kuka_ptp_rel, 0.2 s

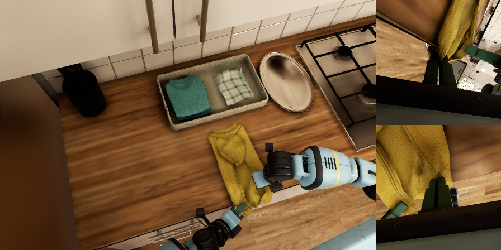R joints 125 16 -87 87 94 -99 71, 524 -50 955, 0 -6 -100, -1 -100 6, 3. L joints 125 51 -111 128 -137 18 -46, 475 50 922, 38 -78 -49, 21 -44 87, 5. Torso joints 368. Base. Camera 374 281 1944, 40 -13 -91, -29 -96 1

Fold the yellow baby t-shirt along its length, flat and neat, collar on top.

R: PTP_REL {A1 -0.14, A2 0.50, A3 0.28, A4 0.23, A5 0.12, A6 0.25, A7 -0.22}
R: GRIP(5.6)
L: GRIP(2.3)
